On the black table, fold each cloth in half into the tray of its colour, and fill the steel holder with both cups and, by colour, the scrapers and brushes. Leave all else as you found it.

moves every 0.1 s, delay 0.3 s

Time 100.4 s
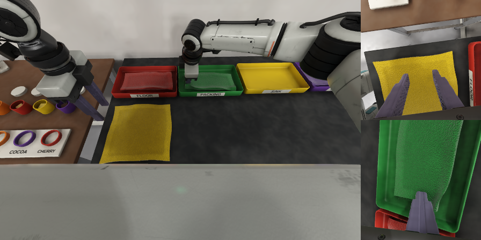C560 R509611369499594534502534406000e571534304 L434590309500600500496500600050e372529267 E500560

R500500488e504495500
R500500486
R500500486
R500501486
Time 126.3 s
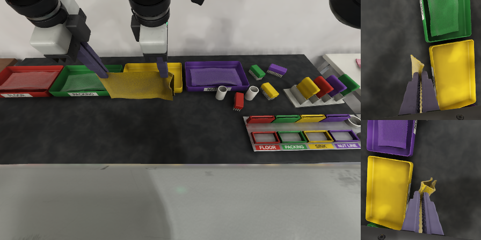C560 R486570334500597526502526403006e560510302 L439570334500597526498474597005e378523275 E500560

R500500535508500500500e496503501 L500500535509500500500
R500499535509500500500 L500499536509500500500
R501500536509500500500 L501500536508500500500
R501500536508500500500 L501500535509500500500
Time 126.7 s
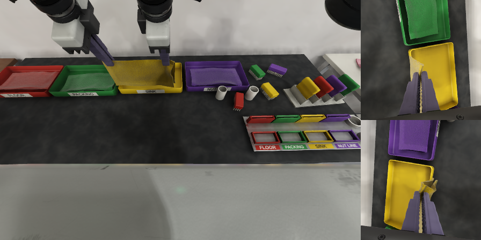C560 R487570350499593537502537407006e559510302 L439570349499593538498462593005e381523278 E500560

R501500535508500501500 L500500535509500500500
R501500535509500501500 L500499535509500500500
R501500535509500500500 L501499536509500500500
R501500535508500500500e490503500 L501499535509500500500
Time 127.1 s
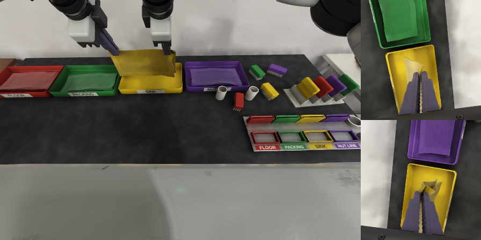C560 R487570366499588548502548412006e556512302 L440570365499588548498452588005e385524282 E500560

R500500533508500500500 L500500533508500500500
R501500530508500500500 L500501530508500500500e508502507
R501506523507500501500 L500505524507500500500
R501510517505500501500 L500509517505500500500
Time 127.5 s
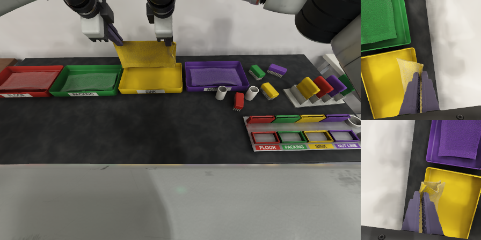C560 R487570381499581558502558419006e553515303 L440570380499581558499442581005e389526286 E500560

R500513510503501500500 L500514510503500500500
R499514506503501500500 L500515505503500500500
R499514503 L499513503
R501512502 L500511502501500500500
